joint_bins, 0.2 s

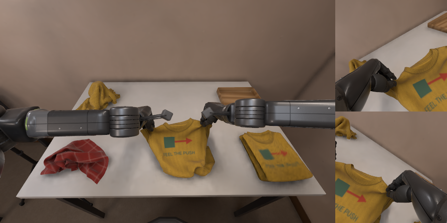R joints 109 52 -118 124 45 -51 89, 475 -148 903, 7 18 -98, 99 11 9, 0, tips 15 42 125, 22 53 126, 2 50 125, -13 47 121, -28 49 110. L joints 85 37 -91 125 38 -83 98, 457 65 902, 10 -16 -98, -99 -8 -8, 0, tips 16 -39 125, 22 -53 126, 4 -49 125, -12 -47 122, -28 -49 109. Torso joints 258. Base. Head 0 42. Camera 111 -1 1348, 69 0 -72, 0 -100 0

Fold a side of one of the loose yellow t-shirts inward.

130 129 129 130 129 127 127 0 128 128 128 128 128 128 128 128 128 128 128 128 128 128 128 130 128 130 129 129 126 128 0 128 128 128 128 128 128 128 128 128 128 128 128 128 128 128 128 128 128 128 128 128
